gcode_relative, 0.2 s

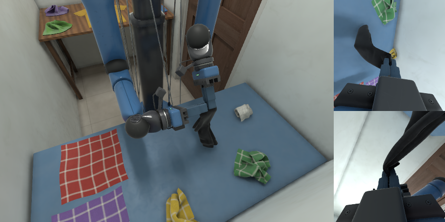R 462 15 1015, 2 100 1, -72 2 -70, 7. L 461 46 1018, 70 -1 -72, 71 -2 70, 5. Base. Camera 736 -228 1444, -56 23 -79, 36 93 2

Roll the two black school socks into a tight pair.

T1 G91 G1 X0.0 Y0.0 Z0.0 A0.0 B0.0 C0.0 S7.8
T2 G91 G1 X0.0 Y0.0 Z0.7 A0.0 B0.0 C0.0 S19.9
